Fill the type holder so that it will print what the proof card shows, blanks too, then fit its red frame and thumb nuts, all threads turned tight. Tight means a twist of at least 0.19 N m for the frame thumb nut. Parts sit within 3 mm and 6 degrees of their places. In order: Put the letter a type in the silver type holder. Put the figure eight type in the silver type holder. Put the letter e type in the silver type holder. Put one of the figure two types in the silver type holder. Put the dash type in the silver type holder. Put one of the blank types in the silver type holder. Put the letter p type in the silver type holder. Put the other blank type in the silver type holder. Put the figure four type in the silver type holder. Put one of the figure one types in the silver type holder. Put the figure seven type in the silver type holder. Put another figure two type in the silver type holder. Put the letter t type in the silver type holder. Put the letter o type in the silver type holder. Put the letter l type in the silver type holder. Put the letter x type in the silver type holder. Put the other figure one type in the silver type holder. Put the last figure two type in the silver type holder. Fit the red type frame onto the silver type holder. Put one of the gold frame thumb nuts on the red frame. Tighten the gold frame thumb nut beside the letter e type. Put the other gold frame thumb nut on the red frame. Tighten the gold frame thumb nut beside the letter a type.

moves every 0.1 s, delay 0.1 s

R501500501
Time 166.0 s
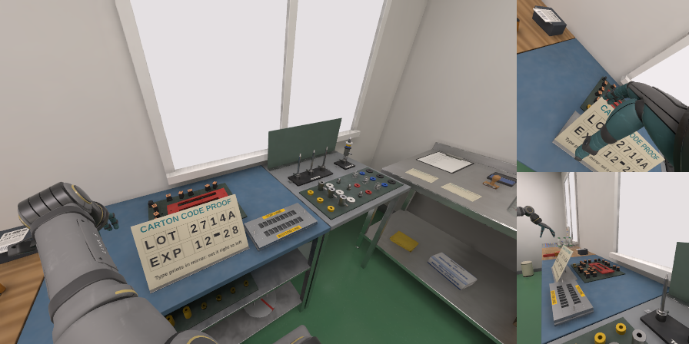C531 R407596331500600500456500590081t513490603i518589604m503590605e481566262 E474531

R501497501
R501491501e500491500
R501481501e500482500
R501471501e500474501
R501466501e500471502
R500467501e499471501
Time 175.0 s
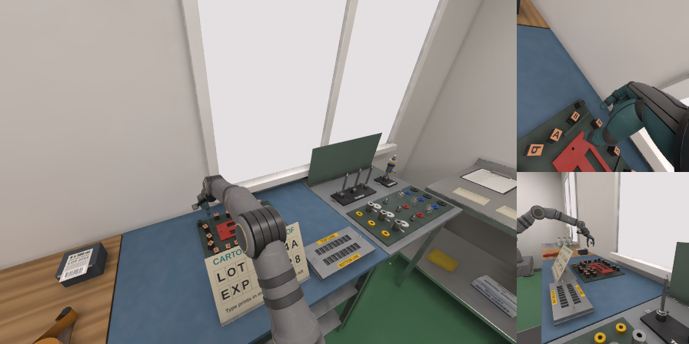C531 R443643404500600500437500577026t513513605i513565605m505537563e500575320 E474531

R502567489500485500500t500501500i500497500m500500499
R502553491500488501500t500502500i500497500
R502539494500492501500t500506499i500493499
R501522496500495501500t501521494i502480494m500500498
R501511498t500503500i500498500m500500501
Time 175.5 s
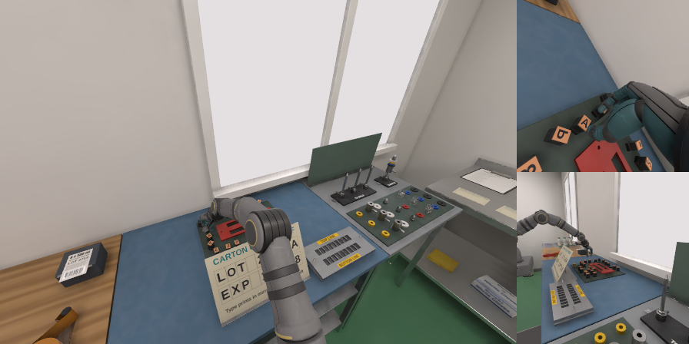C531 R444665400500600500424500565013t513521604i513556605m505537562e505582327 E474531

Rt499494502i499508502
Rt499488503
hold
Rt500497500
R500500500
R500506501
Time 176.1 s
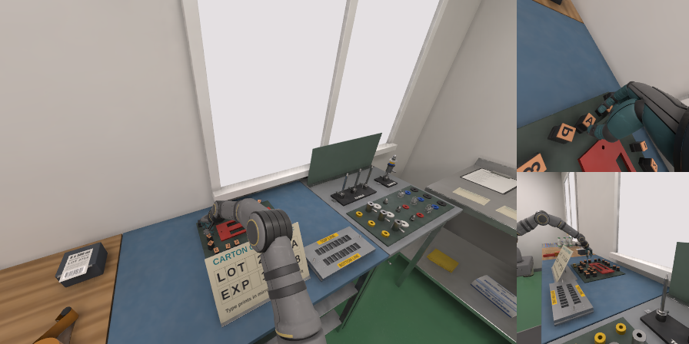C531 R444667400500600500423500564016t512520605i513559606m505537562e505583328 E474531

R499513502499500499500
R499518502
R500519501t500504500i500496500
R500515501t500506500i500494500
R501511500i500494500
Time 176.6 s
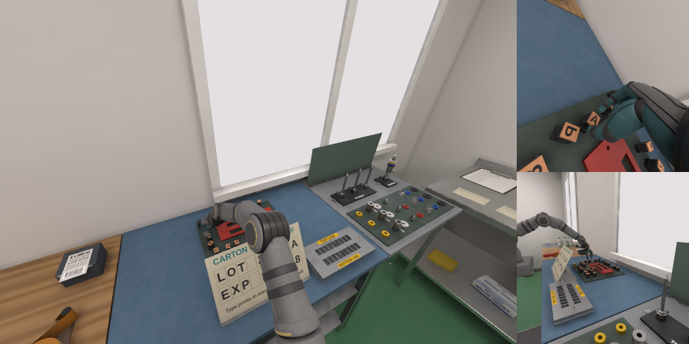C531 R444671401501600499423501564016t512519604i513559606m505537562e504586329 E474531

Rt500505500i500495500
Rt501504499i501494498m500500499
Rt501510497i502489496m500500497
Rt502515495i503484494
Rt501515495i502485495m500500497
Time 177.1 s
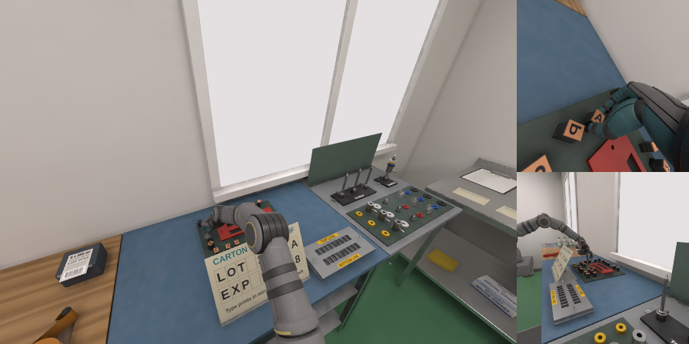C531 R444674401501600499423501564009t513524604i513554605m505537562e504588330 E474531

Rt502516495i502485495m500500497
hold
R501495500i502484495m500500497
R501488500
R500476500
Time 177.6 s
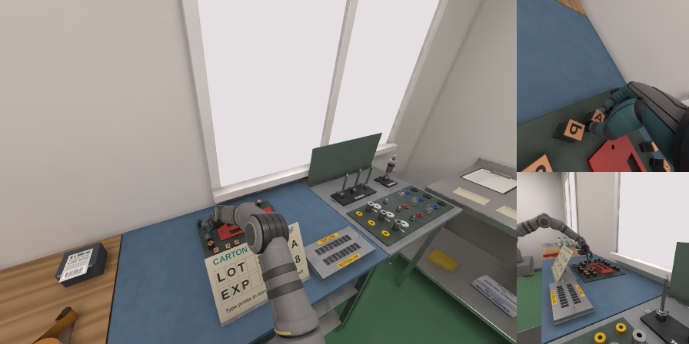C531 R444674400501600499423501564008t513525604i513554605m505537557e504588330 E474531

R502467500m500500498
R510465500
R522468500501501500500
R539475501501502500500m500500498
R555480501501504500500
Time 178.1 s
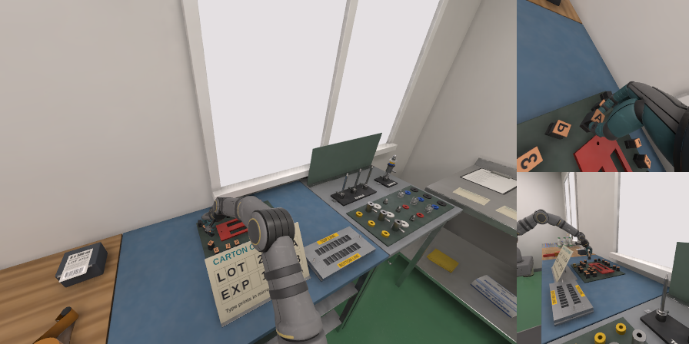C531 R447663400501600500424501565008t513525604i513554605m505537555e506582327 E474531

R568483502500505500500
R577483503500506499500
R581481505500506499500
R582480506500506499500
R582479507500506499500
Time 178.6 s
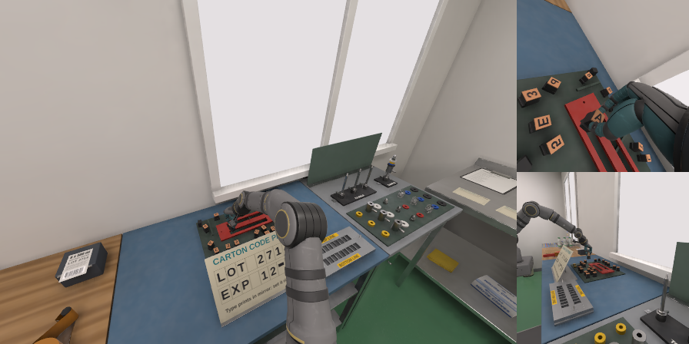C531 R473656402501600501428500570008t513525604i513554605m505537553e521573322 E474531

R583479508500506499500
R583480508500506499500
R583482508500507499500
R583485506500507499500
R584488503500507498500
